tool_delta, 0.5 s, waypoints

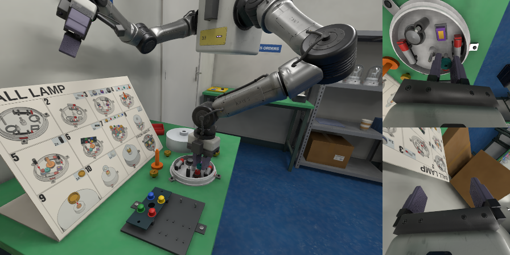R -307 -23 507, -2 76 -65, 63 -50 -60, 94. L 57 331 530, 0 100 0, 82 0 -57, 22. Base. Camera 380, 2 36 93, 100 -7 0

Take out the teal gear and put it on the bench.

R500500500 L474538478500500500497 B500500500
